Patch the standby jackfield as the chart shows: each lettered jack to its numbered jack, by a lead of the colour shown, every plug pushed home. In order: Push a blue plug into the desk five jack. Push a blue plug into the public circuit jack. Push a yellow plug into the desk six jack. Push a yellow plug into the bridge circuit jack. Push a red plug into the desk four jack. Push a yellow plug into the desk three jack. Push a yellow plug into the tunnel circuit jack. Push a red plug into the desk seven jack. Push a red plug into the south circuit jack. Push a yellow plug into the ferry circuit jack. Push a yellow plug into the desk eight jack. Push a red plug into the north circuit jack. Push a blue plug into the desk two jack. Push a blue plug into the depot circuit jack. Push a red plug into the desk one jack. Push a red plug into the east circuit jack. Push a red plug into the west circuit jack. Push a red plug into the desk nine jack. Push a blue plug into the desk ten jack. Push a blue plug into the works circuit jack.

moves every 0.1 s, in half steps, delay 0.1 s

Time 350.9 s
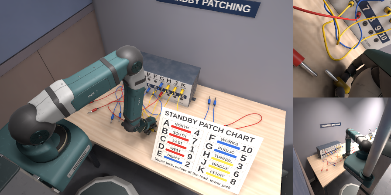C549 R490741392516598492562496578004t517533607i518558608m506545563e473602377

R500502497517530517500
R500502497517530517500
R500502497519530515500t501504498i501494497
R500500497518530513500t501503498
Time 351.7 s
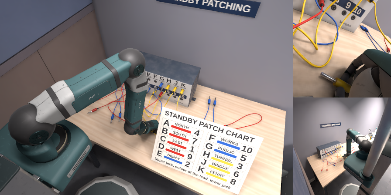C549 R489742393496598518591496542004t517533607i519558607m506545563e475604375

R500502497526530508500i501490495
R499502499526528508500t502509496
R499504499525526505500
R499504499527526504500
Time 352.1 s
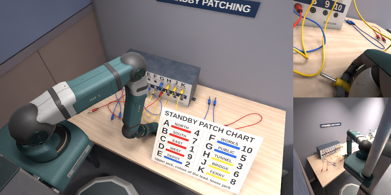C549 R489741393496593536598496521003t517533606i518558607m506545563e476607374

R499504499530526504500
R499504499531524503500
R499506499531522500500
R499506499528518500500
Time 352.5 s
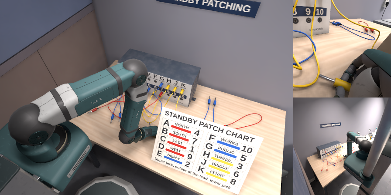C549 R489741394502583556600496502003t518533606i518557607m506545563e476614374

R499504499523514500500
R499502499514508500500
R500502500
hold
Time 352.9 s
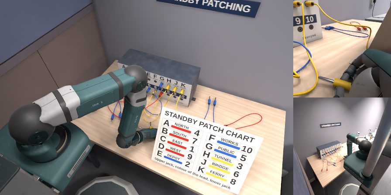C549 R489741394507574566600497493003t518533606i518557607m506545563e476620374

hold
Rt501511494i502489494
R500500500t502518489i504483489m500500501
R500484500t502521487i504481487
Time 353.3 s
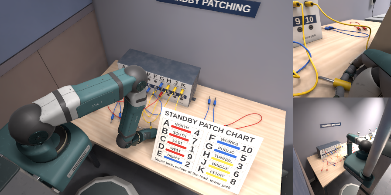C549 R489741394507574566600497492003t518534606i518557607m506545563e476620374

R500462500500500500500i505480487
R503442506500502508500t502517491i504483490m500500499
R506432511497506520500t502513494i503486493m500500498
R511436520496514535500t502510495i502489494
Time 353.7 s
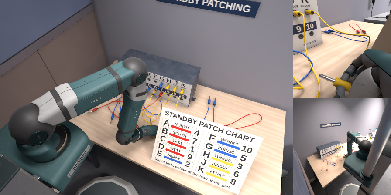C549 R489732395505575566600501491002t517534606i518557607m506545563e477612374

R516446527493520550500
R517450531489524554500t502513493i503486492
R517448531486526554500t501515492i503485491m500500501
R520448534483528551500t502517490i504483489
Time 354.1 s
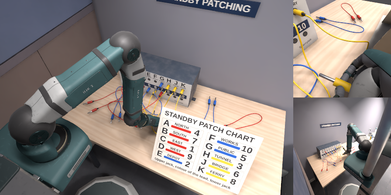C549 R492721400488577563591534475003t518534606i518557608m506545562e472587373

R527454541482528547500t502519489i504481488
R540476559486520534500t503521487i504479485
R553502575492510520500i505480486
R550520575496504510500
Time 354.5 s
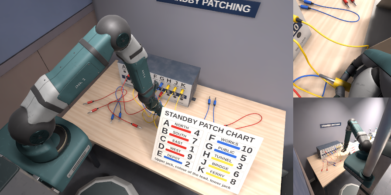C549 R498714411476578558572555456002t518534606i519557608m506545563e466574372

R543524565
R532524551
R523520539
R513512521500500500500
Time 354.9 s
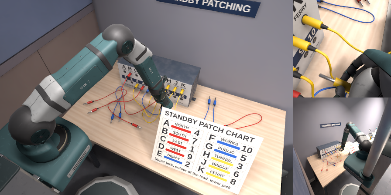C549 R506719424474578558569556455002t518534606i518557607m506545563e468583377

R504504507t502517490i504483489
Rt502514493i503486492m500500499
Rt501510495i502489494
R501500501t501509496
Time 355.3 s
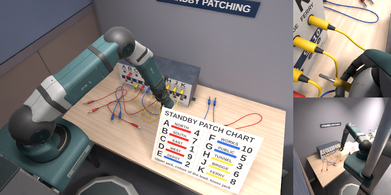C549 R507720426474577558569557455002t518534606i518557608m506545562e468586378

R503502514501502501500i502490494
R504504530t501510495m500500501
R506506542500504503500
R507508544500504503500
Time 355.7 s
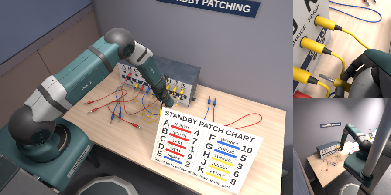C549 R508720430474577558568557455003t518534607i518557608m506545562e467588379

R504518532500504503500t501512494i502488494
R503530520
R501538510t501511494i502489494
R501536504t501511495
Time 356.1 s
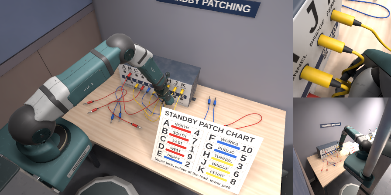C549 R509725436474576559566559453003t517534606i518557608m506545563e467594382

R500524500
R500510500t502512494i503488493
R503502506t501511495i502489494
R504500510
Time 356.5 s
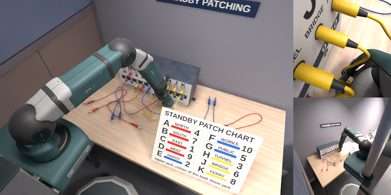C549 R509729436474576559566559453003t517534606i521557608m506545563e467599383

R507500513
R507500513t502513493i503487493
Rt502516491i503485491
R503498506t503518490i504483490
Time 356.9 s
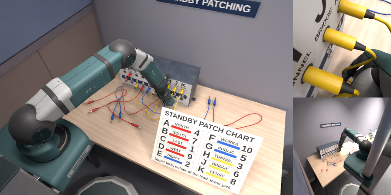C549 R510729438474576559566559453003t517534607i518557608m506545563e467600383

Rt503519489i504481488
Rt503521487i504480486
hold
Rt503517491i504484490
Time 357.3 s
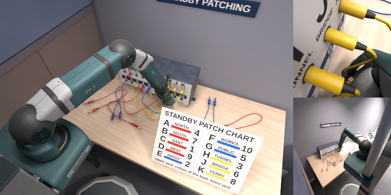C549 R510729439474576560566559453002t517534606i519557608m506545563e467600383

R506496503t502514493i502486492
Rt502512494i502488493
R506496503t502511494i502489494
Rt501510495i499490494
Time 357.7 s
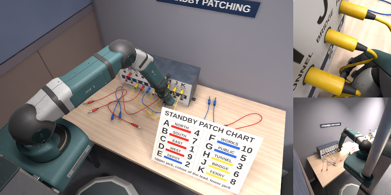C549 R511729439474576560566559453002t518534606i524557608m506545563e467600383

R503494503t500509496i496491495
hold
Rt502508496
hold
Ri502491496
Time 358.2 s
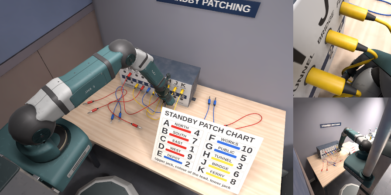C549 R511729439474576560566559453003t516534606i518557608m506545563e467600383

Rt502507497
Rt502510495i502490494
Rt503516491i503483489m500499502
Rt504522486i505478484m500499501
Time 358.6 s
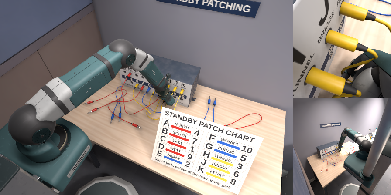C549 R511729439474576560566559453003t517534606i519558609m506545563e467600383

R506498506500500500500
R509498508501502499500i505479485
R509496511503502497500t504522487m500501499
R507496510503502497500
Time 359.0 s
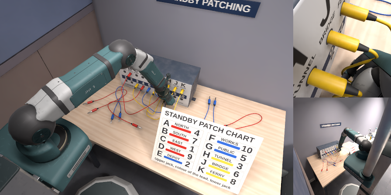C549 R511729440475576561566559454001t517534606i518557608m506544564e467600383

R509496508503502497500
R510496510504502496500
R509498511504502496500
R509496511504502496500
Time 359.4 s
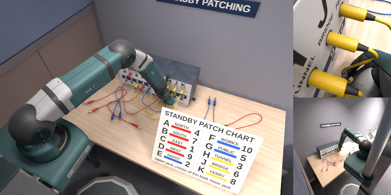C549 R512729440479574564567559454002t516535606i518557608m506545563e467601383

R509496508503502497500
R509498508503502497500
R509496508504502496500
R507496510504502496500
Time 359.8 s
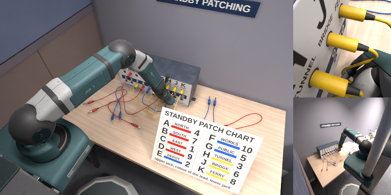C549 R512729442482572567567559455002t516534606i518557608m506545563e467601384

R509498511504502496500
R509498511504502496500
R510496513506502497500
R510496513506502497500
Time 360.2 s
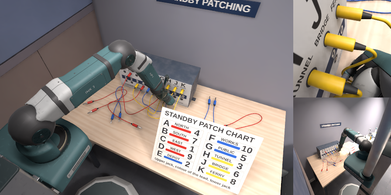C549 R513729442485569570568559457002t516535606i518557608m506545563e467601384

R511496514507502496500
R511496517507502496500
R513496521507502496500
R516496524507502496500
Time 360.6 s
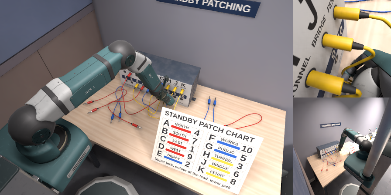C549 R513729443488567573568559457002t515535606i518557608m506545563e467601384

R516496524506502497500
R514496523506502497500
R513496521
hold
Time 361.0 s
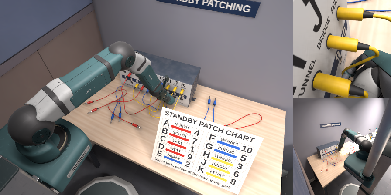C549 R514728445491564576569560458002t515535606i518557608m506546563e467603384

hold
R510496513t505520488i504481487m500499501
R507496507t504511495i502490494m500501503
R503496503t503500499i500502498m500497507
R500498497t502496501i499506500m500498510
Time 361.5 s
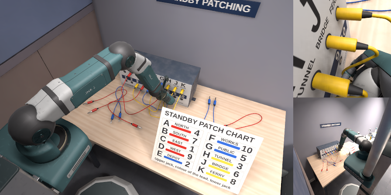C549 R514728445492564577569559458002t515535606i518557608m506545563e467603384

R494498486501498496500t502495501i499506500m500498510
R487502476503498494500t501495501i499505500m499500509
R483504469504498493500m499502507
R483504472504498493500i500501500m499501506
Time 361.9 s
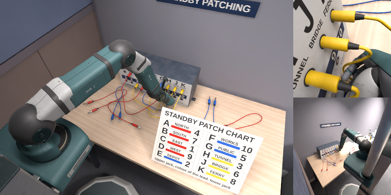C549 R513728442493563578571558460009t518530607i518564608m506543572e467601384

R490504482503498494500t500501500i500499500m500501504
hold
Ri500498500
R499500499
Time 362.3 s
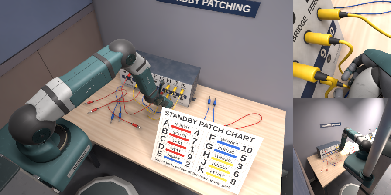C549 R511728439494561579574556462010t518529607i518565608m506544577e467600383

R500498497t500496500i500503500
R503486486500502500500m500500499
R505474472500504500500m500500499
R500464455500506500500
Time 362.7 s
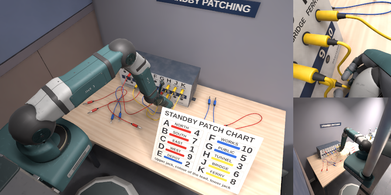C549 R511727437494562579574556462013t518527607i518566608m506544578e468599383

R491460443500506500500m500500498
R475462439496496496500
R464466445490484490500m500500498
R460476461486472486500
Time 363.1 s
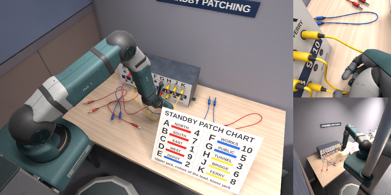C549 R509719426497563578574554460015t518526607i518567608m506544575e468588378

R459486479483464483500
R459490488481460482500
R459490490481460482500
R459490490483460480500
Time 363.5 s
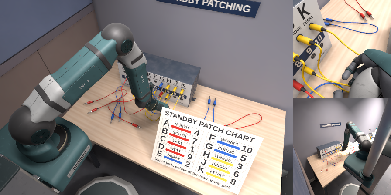C549 R500716419487572568588540474015t518526607i518567608m506544575e467582377

R459490490483460480500
R459490490481460482500
R459492490481460482500
R459492490483460480500
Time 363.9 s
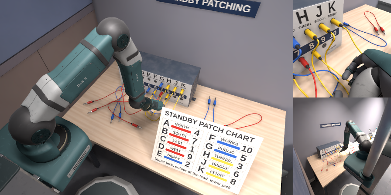C549 R492714416480583552597525498015t518526607i518567608m506544575e464578377

R460490492483460480500
R460490492483460480500
R460490492484460482500
R467492493487468485500
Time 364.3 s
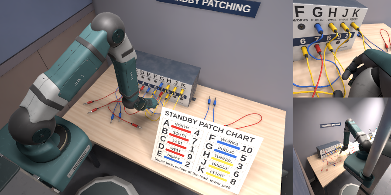C549 R483712413480592535596512525015t518526607i518567608m506544575e461574378

R475494495489476489500
R484498499494486494500
hold
hold
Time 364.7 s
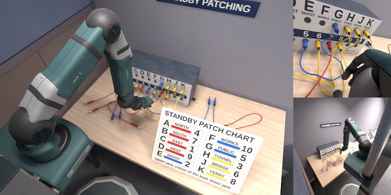C549 R478711411482596524591506542015t518526607i518567608m506544575e459572379

R500500500500500500500
hold
R500500500500498500500
R496504499497492494500
R491512494493480487500
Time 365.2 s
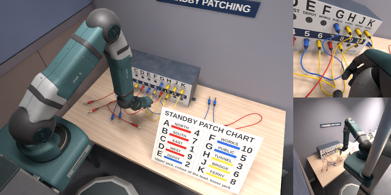C549 R478711411483596523590506543015t518526607i518567608m506544575e459572379

R486522489489468477500
R482528487486458472500
R477532486483452466500
R474532486483450463500
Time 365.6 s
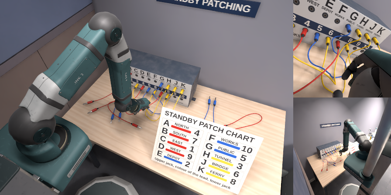C549 R476715408493599513579497562015t518526607i518567608m506544575e459576381

R474532486483450463500
R474534486483450463500
R474534486481450462500
R476532485481452462500
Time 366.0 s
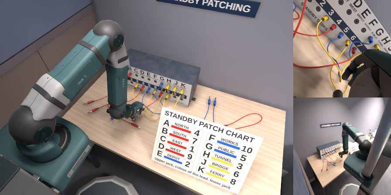C549 R471722405518598502548490587015t518526607i518567608m506544575e459585386

R477532486484454462500
R477530486486456463500
R482524490487466470500
R487516493491476480500
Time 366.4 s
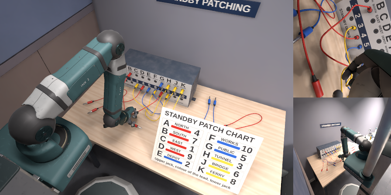C549 R468729401545589500513493599015t518526607i518567608m506544575e457597391

R493508496496488490500
hold
R500500500500500500500
hold
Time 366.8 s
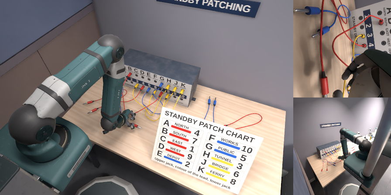C549 R466731401553585502502497600015t518526607i518567608m506544575e456601392

R500502500t499499500i499501500
R501514501500506508500
R501526504502512516500
R500534506502512516500
R501538504501508510500
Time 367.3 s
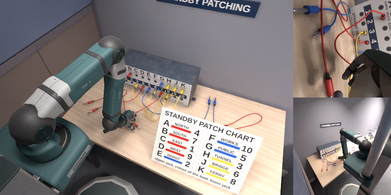C549 R466735401547588500508496600016t517525607i517568608m506544574e457602392

R500534503500504506500
R500528500
R499516499
hold
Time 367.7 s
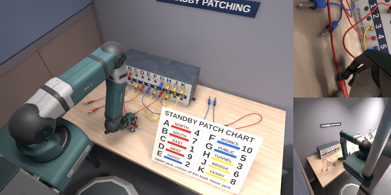C549 R466741401544590498511497599016t516526606i517569608m506544574e457608393

Rt501499500
hold
Rt502504500i501495500
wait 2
Ri500495500
